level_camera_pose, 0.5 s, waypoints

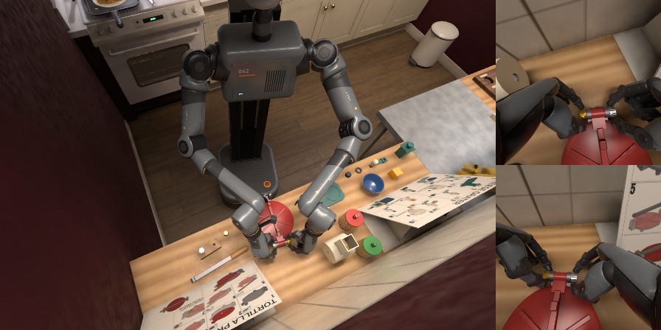R 133 1034 178, 50 83 25, 1 28 -96, 6, tips 17 33 122, 25 66 124, 6 45 64, -14 43 56. L 206 1035 193, -54 80 25, -46 -54 70, 10, tips 15 -28 123, 25 -65 125, 6 -45 63, -14 -42 56. Base. Camera 1070, 3 89 45, 100 -4 0
R533758295550583525501528404006t500500500i500500500m500500500r500500500 L551759298446580525454446570010t500500500i500500500m500500500r500500500 B500500500

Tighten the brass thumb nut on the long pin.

R533758295556583506502505400004i500497499r500499500 L551758298441567546458427554012t501502501i500499500m500502509r500502508
